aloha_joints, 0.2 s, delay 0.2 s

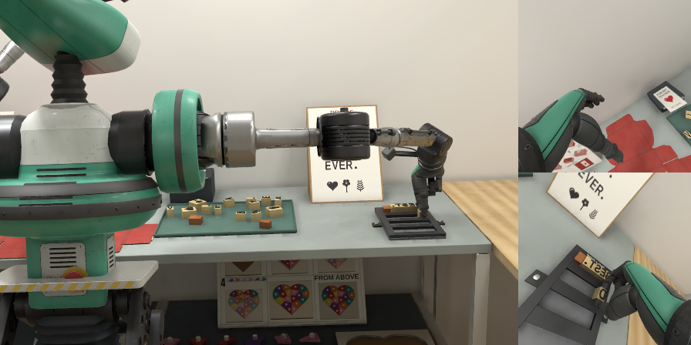R joints 78 89 -81 51 124 -49 -50, 433 -740 31, -1 -7 -100, 100 -3 -1, 13, tips 15 28 124, 15 67 125, 6 45 62, -10 42 56, -22 42 51. L joints 115 15 -55 73 58 -108 46, 587 51 401, 0 0 -100, -100 0 0, 96, tips 15 12 123, 21 -106 124, 4 -106 125, -13 -107 122, -28 -104 102. Torso joints 185. Base. Camera -1196 -367 551, 97 2 -25, 1 -100 -4
[2.009, 0.264, -0.955, 1.272, 1.021, -1.886, 0.795, 1.00, 0.015, 0.012, 0.123, 0.021, -0.106, 0.124, 0.004, -0.106, 0.125, -0.013, -0.107, 0.122, -0.028, -0.104, 0.102, 1.367, 1.559, -1.418, 0.890, 2.165, -0.864, -0.881, 0.14, 0.015, 0.028, 0.124, 0.015, 0.067, 0.125, 0.006, 0.045, 0.062, -0.010, 0.042, 0.056, -0.022, 0.042, 0.051, 0.185, 0.000, 0.000, 0.000]

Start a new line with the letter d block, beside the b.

[2.009, 0.265, -0.954, 1.273, 1.021, -1.886, 0.795, 1.00, 0.015, 0.012, 0.123, 0.021, -0.106, 0.124, 0.004, -0.106, 0.125, -0.013, -0.107, 0.122, -0.028, -0.104, 0.102, 1.381, 1.581, -1.399, 0.921, 2.132, -0.883, -0.858, 0.24, 0.015, 0.020, 0.124, 0.015, 0.073, 0.125, 0.006, 0.044, 0.067, -0.010, 0.042, 0.060, -0.021, 0.039, 0.054, 0.185, 0.000, 0.000, 0.000]
